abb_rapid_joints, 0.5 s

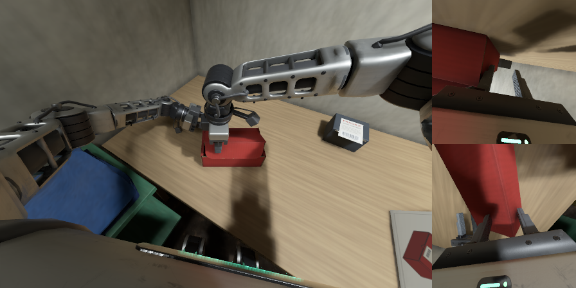R joints 97 4 -105 94 -92 73 -10, 404 60 116, 14 3 -99, -98 -17 -14, 55. L joints 63 36 -87 58 -24 57 -104, 537 97 53, 6 -93 -37, 100 7 0, 40. Torso joints 410. Base. Head 10 52. Camera 114 13 476, 61 11 -79, 18 -98 0
T_ROB_R: MoveAbsJ [97.0,4.1,-105.1,93.8,-91.8,73.3,-9.9], vmax, fine, tool0;
T_ROB_R: g_MoveTo 55.1;
T_ROB_L: MoveAbsJ [62.6,35.6,-87.4,57.7,-24.1,56.9,-104.0], vmax, fine, tool0;
T_ROB_L: g_MoveTo 39.8;
Set_torso [409.9];
Set_base [0.0,0.0,0.0];
Set_head [10.3,51.9];

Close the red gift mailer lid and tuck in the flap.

T_ROB_R: MoveAbsJ [97.8,4.0,-104.3,92.6,-91.2,74.0,-11.0], vmax, fine, tool0;
T_ROB_R: g_MoveTo 54.7;
T_ROB_L: MoveAbsJ [62.5,35.5,-87.4,57.5,-24.0,57.0,-104.1], vmax, fine, tool0;
T_ROB_L: g_MoveTo 40.0;
Set_base [0.1,-0.1,0.0];
